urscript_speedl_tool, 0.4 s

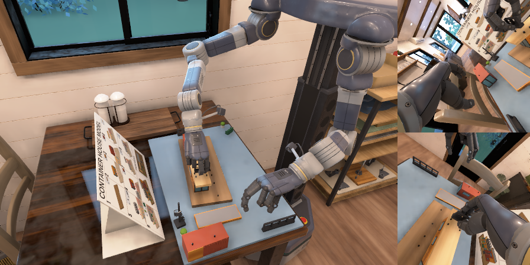R 17 645 644, 3 100 1, 19 0 -98, 8, tips 15 34 124, 24 57 125, 6 57 125, -10 42 56, -22 42 51. L 175 611 458, -31 90 -31, 92 37 14, 68, tips 16 -5 125, 24 -88 126, 6 -88 126, -10 -40 66, -22 -39 59. Base. Camera 787, 1 61 80, 100 -1 0

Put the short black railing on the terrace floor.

speedl(in_tool([-0.002, 0.001, 0.033, -0.01, -0.01, 0.01]), a=5) # right
rq_move(255) # right
set_thumb([0.000, 0.000, 0.000]) # right
set_index([0.000, 0.000, 0.000]) # right
set_middle([0.000, 0.000, 0.000]) # right
set_ring([0.000, 0.000, 0.000]) # right
set_little([0.000, 0.000, 0.000]) # right
speedl(in_tool([0.000, 0.000, 0.000, 0.00, 0.00, 0.00]), a=5) # left
rq_move(73) # left
set_thumb([0.000, 0.000, 0.000]) # left
set_index([0.000, 0.000, 0.000]) # left
set_middle([0.000, 0.000, 0.000]) # left
set_ring([0.000, 0.000, 0.000]) # left
set_little([0.000, 0.000, 0.000]) # left
set_base([0.000, 0.000, 0.000])
